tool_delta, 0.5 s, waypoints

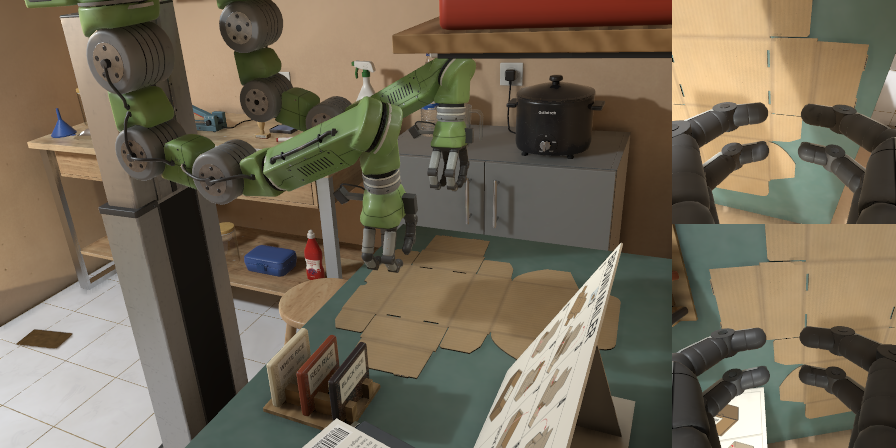R 53 501 952, 7 99 15, 43 -17 89, 25, tips 18 -21 130, 18 20 131, -18 20 131, -18 -21 131. L 198 502 1255, -8 99 -15, 43 17 89, 24, tips 18 20 130, 18 -20 130, -18 -20 130, -18 20 131. Base. Camera 672, -4 41 91, 100 9 0

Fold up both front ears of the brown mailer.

R499491552t500500500i500500500m500500500r500500500 L499509552500500500501t500500500i500500500m500500500r500500500 B500500500
